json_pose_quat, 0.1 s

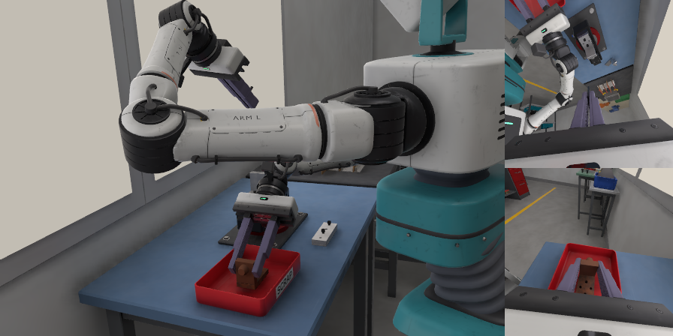R 308 285 912, -34 74 -58, 91 41 0, 40. L 443 132 1213, 14 -73 -67, 99 12 8, 4. Base. Camera -344 812 1355, 73 -63 -27, -66 -75 -6
{"right": {"position": [0.308, 0.285, 0.912], "rotation": [0.388, -0.482, -0.745, -0.249], "gripper": 0.040}, "left": {"position": [0.443, 0.132, 1.213], "rotation": [0.329, 0.617, 0.673, -0.242], "gripper": 0.004}, "base": [0.000, 0.000, 0.000]}

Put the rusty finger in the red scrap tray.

{"right": {"position": [0.308, 0.285, 0.907], "rotation": [0.387, -0.482, -0.746, -0.249], "gripper": 0.030}, "left": {"position": [0.443, 0.131, 1.213], "gripper": 0.000}}
